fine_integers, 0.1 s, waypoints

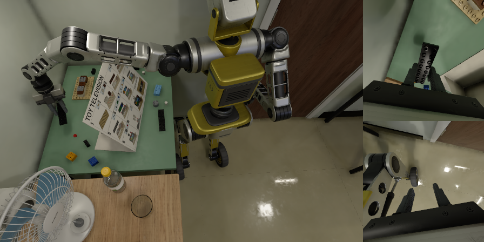R 90 -280 598, 0 0 -100, 18 -98 0, 48. L 140 707 867, -27 -4 -96, 10 -100 1, 31. Base. Camera -509 365 1677, 48 -18 -86, -30 -95 4
8957,-28038,59782,-31275,-2860,44,4760,14009,70721,86750,30818,1472,-4286,3070,0,0,0

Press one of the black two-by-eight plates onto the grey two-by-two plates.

8957,-28044,59774,-31281,-2857,-55,4760,14176,70690,86771,30829,1463,-4297,0,2,-1,-2853
